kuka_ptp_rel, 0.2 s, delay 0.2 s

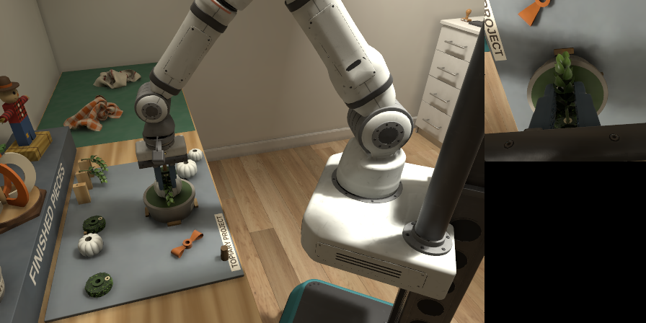R joints -25 29 113 -7 37 81, 509 190 138, 5 -6 -100, 78 63 0, 19. Torso joints 489. Base. Camera 41 760 668, 35 -76 -55, -91 -41 -2

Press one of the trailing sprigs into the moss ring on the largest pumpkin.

PTP_REL {A1 -0.30, A2 0.29, A3 0.20, A4 -1.20, A5 -0.56, A6 1.30}
GRIP(14.4)
